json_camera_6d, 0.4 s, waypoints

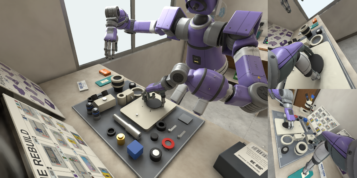R -114 -206 849, 1 83 55, -10 55 -83, 96, tips 15 -12 123, 21 106 124, 4 106 125, -13 107 122. L 102 65 756, 0 84 55, 86 28 -43, 75, tips 15 0 125, 24 -90 125, 6 -91 125, -10 -43 56. Base. Camera 514, -1 -83 -55
{"right": {"position": [-0.114, -0.206, 0.849], "rotation": [0.995, 0.049, -0.088, -0.101, 0.552, -0.828], "gripper": 0.096, "thumb": [0.015, -0.012, 0.123], "index": [0.021, 0.106, 0.124], "middle": [0.004, 0.106, 0.125], "ring": [-0.013, 0.107, 0.122]}, "left": {"position": [0.102, 0.065, 0.756], "rotation": [0.513, -0.468, 0.719, 0.858, 0.280, -0.430], "gripper": 0.075, "thumb": [0.015, 0.000, 0.125], "index": [0.024, -0.090, 0.125], "middle": [0.006, -0.091, 0.125], "ring": [-0.010, -0.043, 0.056]}, "base": [0.000, 0.000, 0.000]}

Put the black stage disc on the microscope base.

{"right": {"position": [-0.114, -0.206, 0.849], "rotation": [0.995, 0.049, -0.088, -0.101, 0.552, -0.828], "gripper": 0.096, "thumb": [0.015, -0.012, 0.123], "index": [0.021, 0.106, 0.124], "middle": [0.004, 0.106, 0.125], "ring": [-0.013, 0.107, 0.122]}, "left": {"position": [0.102, 0.065, 0.755], "rotation": [0.513, -0.468, 0.719, 0.858, 0.280, -0.430], "gripper": 0.082, "thumb": [0.015, 0.003, 0.125], "index": [0.024, -0.094, 0.125], "middle": [0.006, -0.094, 0.126], "ring": [-0.010, -0.042, 0.056]}, "base": [0.000, 0.000, 0.000]}
